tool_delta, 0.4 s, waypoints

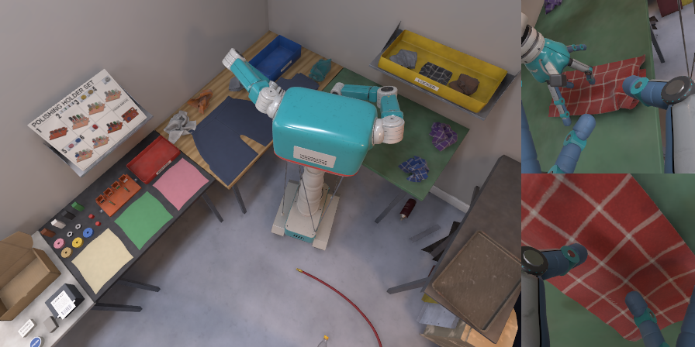R 344 1495 1164, 0 100 0, 69 -1 73, 48, tips 0 -31 123, 97 0 108, 0 31 123, -96 0 108. L 136 1357 1125, 84 44 -31, -26 -17 -95, 36, tips 0 25 123, 95 0 110, 0 -25 123, -97 0 108. Base. Camera 2350, -7 89 45, 100 8 0

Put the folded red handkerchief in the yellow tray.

R494502542t500500500i500500500m500500500r501500501 L500500500500500500501t500500500i502500498m500500500r500500500 B500500500
